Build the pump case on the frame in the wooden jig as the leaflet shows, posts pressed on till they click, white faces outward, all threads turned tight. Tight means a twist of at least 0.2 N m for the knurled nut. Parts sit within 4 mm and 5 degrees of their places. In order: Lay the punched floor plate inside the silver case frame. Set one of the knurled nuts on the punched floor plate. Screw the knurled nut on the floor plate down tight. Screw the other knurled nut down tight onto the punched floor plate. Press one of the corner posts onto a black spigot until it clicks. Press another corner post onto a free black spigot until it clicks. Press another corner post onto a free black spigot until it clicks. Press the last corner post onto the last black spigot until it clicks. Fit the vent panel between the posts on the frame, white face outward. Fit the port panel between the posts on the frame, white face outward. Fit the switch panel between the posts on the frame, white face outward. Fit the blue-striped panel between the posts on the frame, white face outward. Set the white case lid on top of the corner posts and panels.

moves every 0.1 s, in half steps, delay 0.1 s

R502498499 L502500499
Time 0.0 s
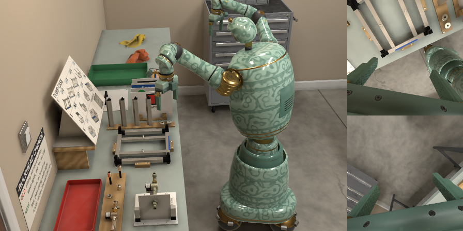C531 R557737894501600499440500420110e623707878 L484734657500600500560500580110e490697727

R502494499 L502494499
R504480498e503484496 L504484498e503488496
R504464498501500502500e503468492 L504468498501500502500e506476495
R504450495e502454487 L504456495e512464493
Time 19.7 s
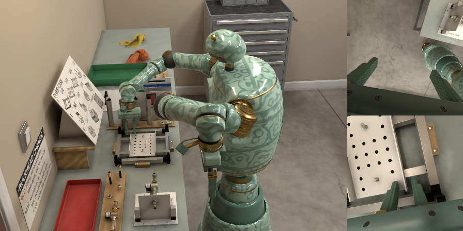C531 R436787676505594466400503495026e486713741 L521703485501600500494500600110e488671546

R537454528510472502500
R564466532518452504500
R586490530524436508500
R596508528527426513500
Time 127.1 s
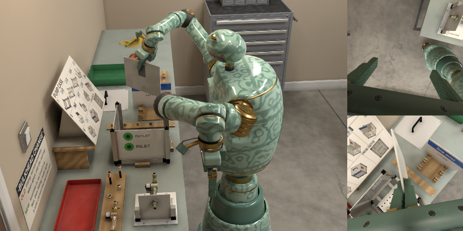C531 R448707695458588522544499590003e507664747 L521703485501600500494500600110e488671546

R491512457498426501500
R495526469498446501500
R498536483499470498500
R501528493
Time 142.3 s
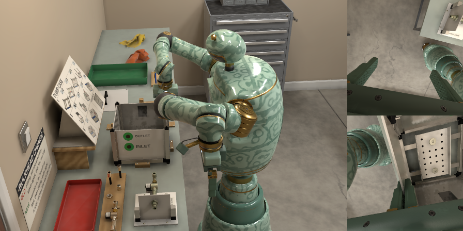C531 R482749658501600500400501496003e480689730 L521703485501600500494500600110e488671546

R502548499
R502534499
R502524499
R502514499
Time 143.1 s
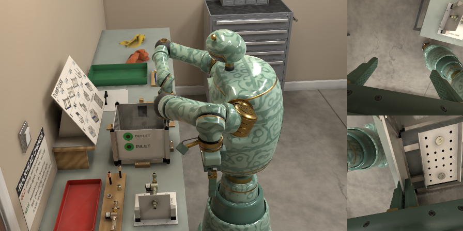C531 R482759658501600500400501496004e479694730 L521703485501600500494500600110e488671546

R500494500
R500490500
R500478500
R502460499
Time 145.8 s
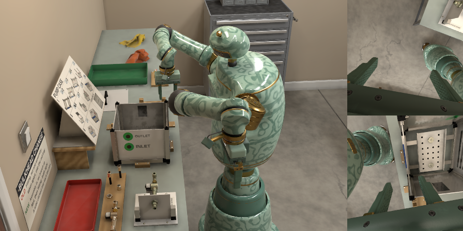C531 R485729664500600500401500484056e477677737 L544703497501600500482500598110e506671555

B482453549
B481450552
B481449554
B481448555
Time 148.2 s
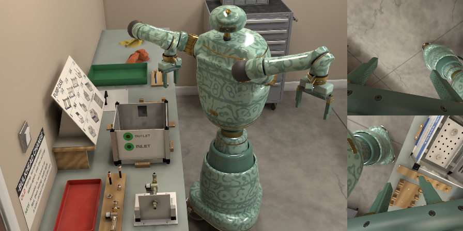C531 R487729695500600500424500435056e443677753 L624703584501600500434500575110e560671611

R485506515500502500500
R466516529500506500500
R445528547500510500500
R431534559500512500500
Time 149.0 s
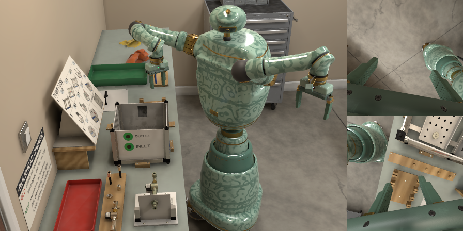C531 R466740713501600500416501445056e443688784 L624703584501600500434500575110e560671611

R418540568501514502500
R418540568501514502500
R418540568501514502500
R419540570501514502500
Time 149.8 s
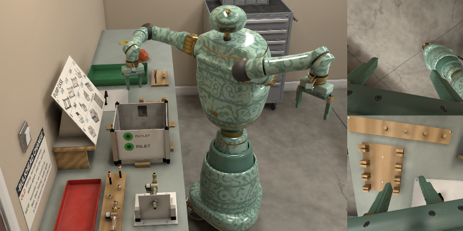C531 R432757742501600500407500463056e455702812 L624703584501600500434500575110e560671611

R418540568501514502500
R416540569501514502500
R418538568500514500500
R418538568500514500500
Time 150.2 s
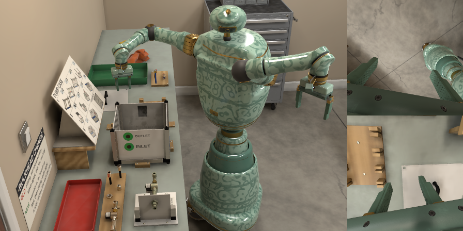C531 R415766756501600500404501473056e458704815 L624703584501600500434500575110e560671611

R418538568501514502500
R418540568501514502500
R419538565501514502500
R422536562501514502500e475496470
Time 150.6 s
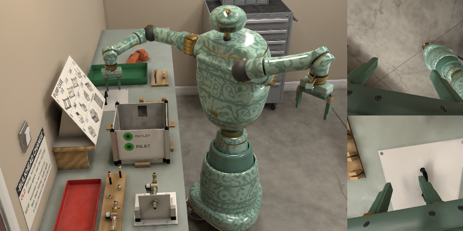C531 R399774770501600500401501483056e455705812 L624703584501600500434500575110e560671611

R437528551501510502500e476496467
R453518536500508504500e480498474
R475510518
R489502506
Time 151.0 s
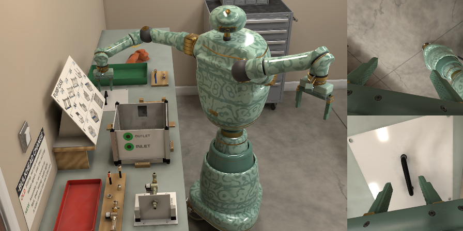C531 R387780780500600500400500490056e451704807 L624703584501600500434500575110e560671611

R498500501500500500500
hold
hold
R503512501
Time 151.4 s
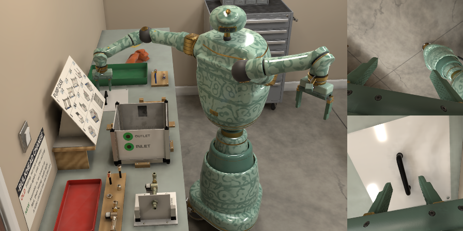C531 R386780780500600500400500490056e451704806 L624703584501600500434500575110e560671611

R504526500501498497500
R503534501
R502534499500500500500
R500532500
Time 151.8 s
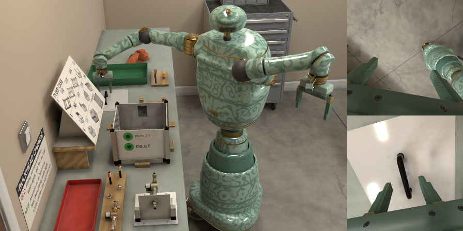C531 R387786780501600500401501490056e450706804 L624703584501600500434500575110e560671611

R501526502
R501516502
hold
hold
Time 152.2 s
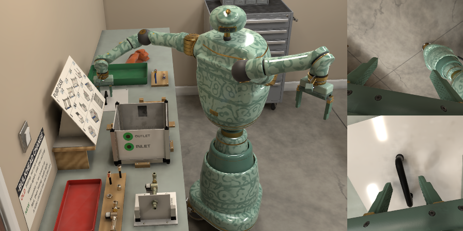C531 R387791781501600500401501490056e449707803 L624703584501600500434500575110e560671611

R500498500500500500460
R500498500500500500460
R500500500500500500462
hold
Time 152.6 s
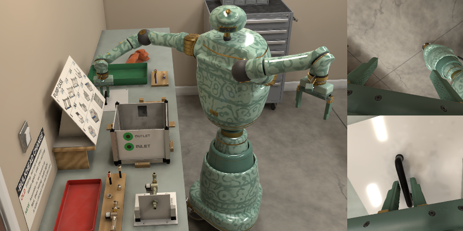C531 R387791781501600500401501490015e449707803 L624703584501600500434500575110e560671611

hold
hold
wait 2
R502478499 L480502506497508504500
R503454501 L458506511493516508500
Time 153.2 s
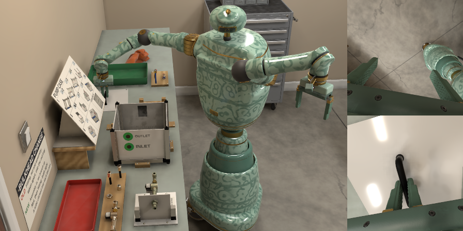C531 R387789780501600500401501490012e450706804 L623703584500600500435500576110e559671612

R507430501 L440506516490524512500
R516414501 L433508519490528515500
R530404500 L427508520490530516500
R544402502 L427508520491530518500
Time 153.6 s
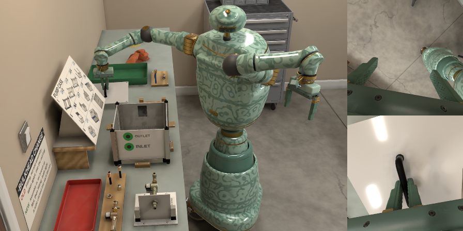C531 R390773781501600501401501490012e454703811 L608705587489599493451501587110e550668621

R555402501 L427508520493528517500
R560404502 L428508522494528519500
R562406501 L425508521494530519500
R564406498 L425508521494530519500
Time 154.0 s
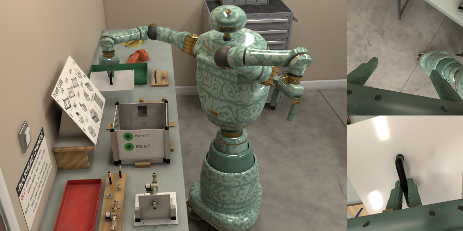C531 R402753781501600500401501490012e463705820 L592707592475596492471501596110e543663632

R565408491500502500500 L428508522497528520500
R565412477 L428508522499528519500
R564422455 L426508523499530519500
R559436433 L426508523499530519500
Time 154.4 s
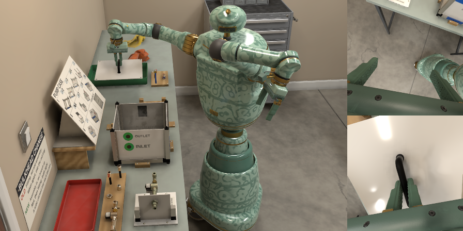C531 R415735776500600500400500491012e465704822 L577709597461592496491500600110e539660641

R552456414499500498500 L427506525500530521500
R545474402 L429506524501528520500
R537488395500502500500 L430506526503528519500
R534494392 L428506527504528520500
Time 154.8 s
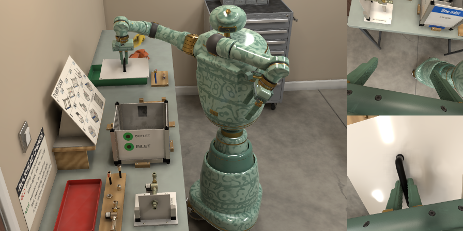C531 R424729757500600501400501492012e458700815 L561711602449586506513500599110e537658649

R533496390e458466441 L428506527504530520500e502492517
R533498390498500501500 L430506526506530520500e510478524
R531496391 L430506526505528518500e519470524
R531498391 L433506526507528517500e523468517
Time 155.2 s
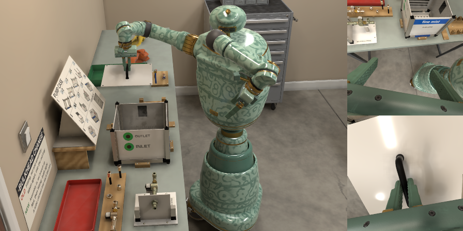C531 R431729734500600501400500493012e449694801 L545712607440577521534500594110e539654655

R531496391497502499500 L441504524507526517500e520474508
R533498390 L453504518507520512500e512486501
R533498390 L473502509504510507500
R533496390500500500500
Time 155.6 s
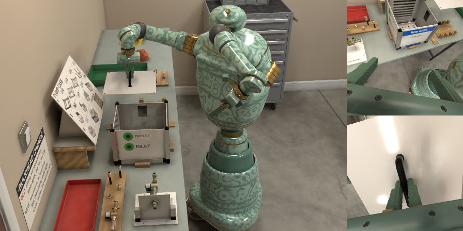C531 R436729711500600500400500494012e442690782 L535713611438571533547500588110e541651656

R533496390500502500500
R533498390
R533498390
R533498390
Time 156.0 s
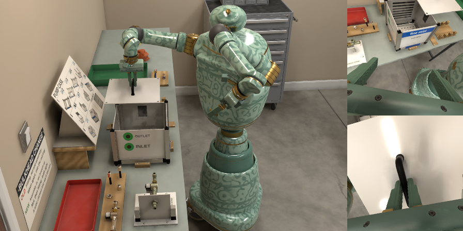C531 R443729689500600501400500495012e440688760 L535713611438571533547500588110e541651656

R533498390498502501500
R534498392
R530500398
R528506411
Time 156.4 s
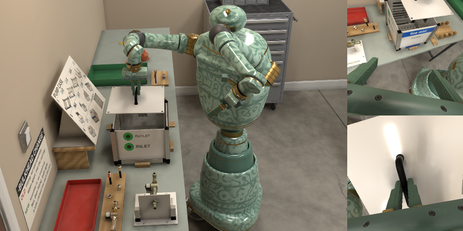C531 R449729667500600501400500497012e444686738 L535713611438571533547500588110e541651656

R520522440
R512532467
R505524488
hold
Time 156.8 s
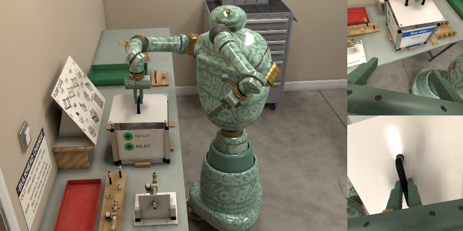C531 R451734658500600501400500497012e447689730 L535713611438571533547500588110e541651656

R502498499500502500500
hold
R501496502500500500500
R501498502
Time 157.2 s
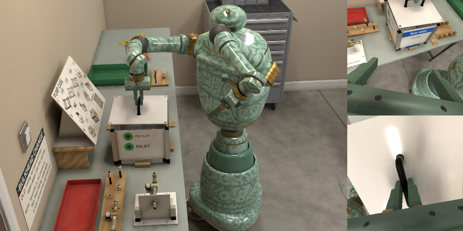C531 R451735658500600501400500497012e447689730 L535713611438571533547500588110e541651656

R504510498501498497500
R508522494502498495500
R506518495
hold
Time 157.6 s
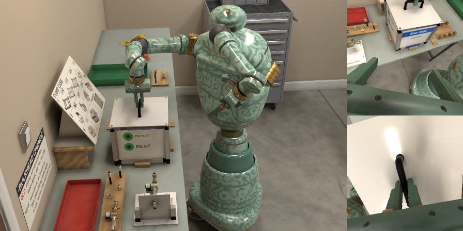C531 R452738657502600501400502496012e447691728 L535714611438571533547500588110e541651656

hold
hold
hold
R501502502
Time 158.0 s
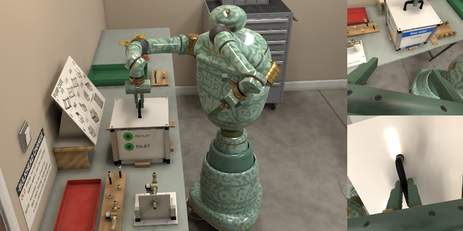C531 R452738657502600501400502496012e447691728 L535713611438571533547500588110e541651656

R501506502
R502508504
R501508502498500501500
R501510502
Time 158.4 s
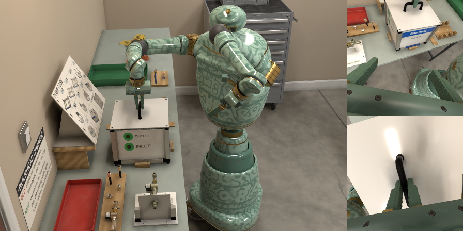C531 R452740657502600501400502496012e446693729 L535713611438571533547500588110e541651656

R501510502
R501508502
hold
hold
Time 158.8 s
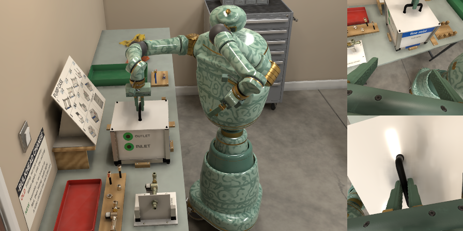C531 R452742657502600501400502496012e446694729 L535713611438571533547500588110e541651656

hold
R500502500500500500532
R500500500
R501496502
R503490501
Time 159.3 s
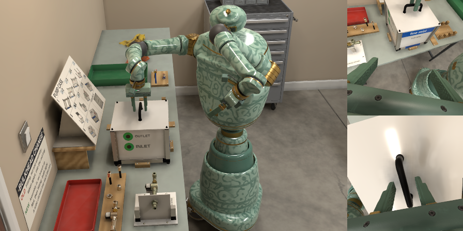C531 R452742657502600501400502496044e446694729 L535713611438571533547500588110e541651656

R503478501
R500464500
R502446504
R508434507
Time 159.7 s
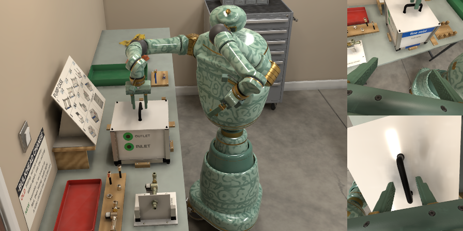C531 R452737657502600501400502496044e447689729 L535713611438571533547500588110e541651656

R520430517
R527436526
R528452528
R526468523
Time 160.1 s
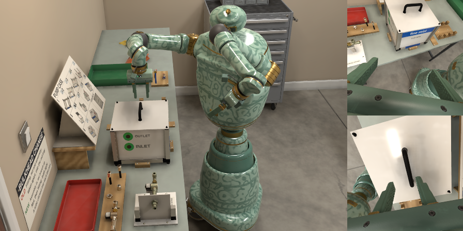C531 R456723661501600500400502496044e448682732 L535713611438571533547500588110e541651656

R515482512
hold
hold
hold
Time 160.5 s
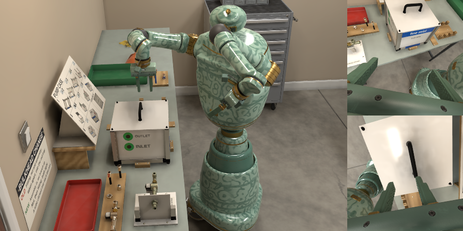C531 R459720663502600501400502496044e448680733 L535713611438571533547500588110e541651656

hold
hold
hold
hold
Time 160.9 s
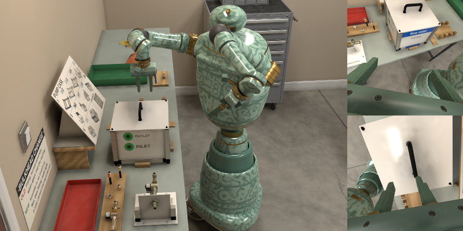C531 R459720663502600501400502496044e448680733 L535713611438571533547500588110e541651656

hold
hold
hold
hold
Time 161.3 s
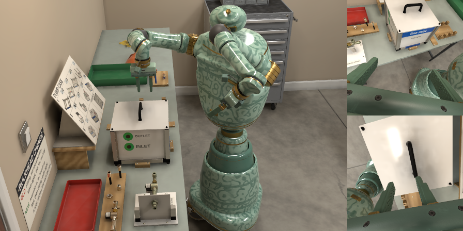C531 R459720663502600501400502496044e448680733 L535713611438571533547500588110e541651656

done
